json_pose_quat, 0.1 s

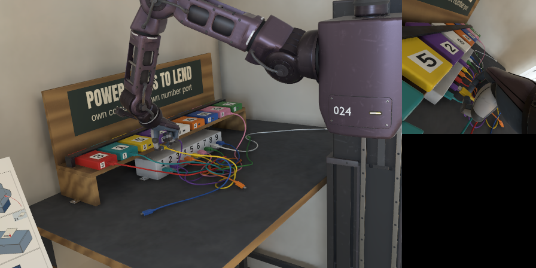R 78 -550 939, -7 -7 -100, -100 6 6, 3, tips 15 28 90, 16 48 92, 5 38 52, -9 36 47, -18 35 43. Base. Camera 940 241 1322, -76 -58 -29, -58 81 -9
{"arm": {"position": [0.078, -0.550, 0.939], "rotation": [0.050, 0.687, -0.725, 0.002], "gripper": 0.003, "thumb": [0.015, 0.028, 0.090], "index": [0.016, 0.048, 0.092], "middle": [0.005, 0.038, 0.052], "ring": [-0.009, 0.036, 0.047], "little": [-0.018, 0.035, 0.043]}, "base": [0.000, 0.000, 0.000]}

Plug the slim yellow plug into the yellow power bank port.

{"arm": {"position": [0.077, -0.570, 0.936], "rotation": [0.058, 0.685, -0.727, 0.003], "gripper": 0.000, "thumb": [0.016, 0.038, 0.086], "index": [0.016, 0.039, 0.087], "ring": [-0.009, 0.036, 0.046]}}
